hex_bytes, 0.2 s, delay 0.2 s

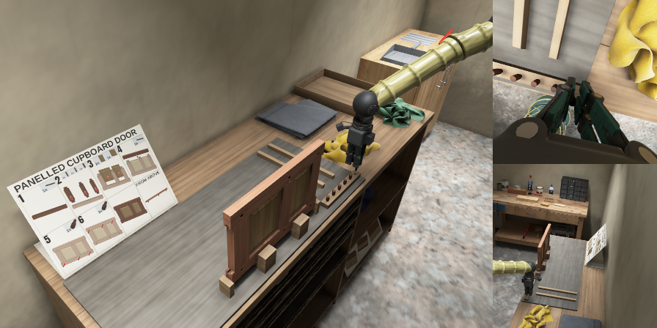R 398 831 1100, 0 100 0, 66 0 75, 11. Base. Camera 918, 0 61 79, 100 0 0

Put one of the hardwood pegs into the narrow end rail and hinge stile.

7576876D07A69CA81AFFF800800800
